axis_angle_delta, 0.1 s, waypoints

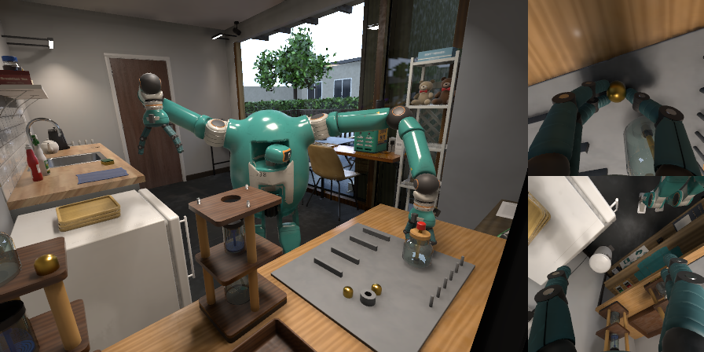R 249 -421 1157, 0 -1 -100, 0 100 -1, 126, tips 0 -75 146, 12 74 147, -12 74 147. L 422 504 789, 1 0 -100, 96 28 1, 20, tips 0 21 145, 12 -17 147, -12 -14 147. Base. Camera 1215 -58 1315, -96 2 -28, 4 100 -5

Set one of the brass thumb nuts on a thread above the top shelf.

right position: 0.0 0.0 0.1
left position: 0.0 0.0 1.2; rotation: -0.02 -0.15 -0.99 0.5; gripper: 0.3; thumb: 0.0 -1.9 -0.7; index: 0.0 1.5 -0.6; middle: 0.0 1.1 -0.5
base: 0.0 0.0 0.0
